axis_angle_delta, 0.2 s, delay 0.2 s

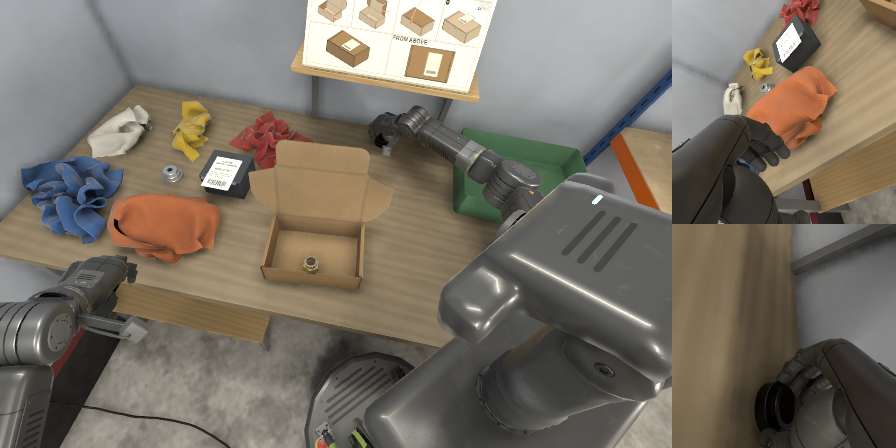R 719 -438 19, 18 -39 -90, 96 28 7, 46, tips 15 17 124, 22 79 126, 4 77 125, -12 73 122, -28 74 109. L 499 381 173, 18 19 -97, -82 57 -4, 56, tips 15 -11 124, 21 -82 125, 4 -82 125, -12 -83 121, -28 -85 109. Base. Camera 135 191 734, 44 -35 -83, -55 -83 6

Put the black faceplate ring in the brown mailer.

right position: -1.1 0.4 0.7; rotation: 0.04 1.00 -0.02 0.2; gripper: 3.1; thumb: 0.2 1.5 -0.3; index: -0.1 -1.0 -0.1; middle: 0.1 -0.5 -0.1; ring: 0.0 -0.1 0.0; little: 0.0 0.0 0.0
left position: 0.0 0.0 0.0; gripper: 5.6; thumb: 0.0 0.0 0.0; index: 0.0 0.1 0.0; middle: 0.0 0.1 0.0; ring: 0.0 0.0 0.0; little: 0.0 0.0 0.0
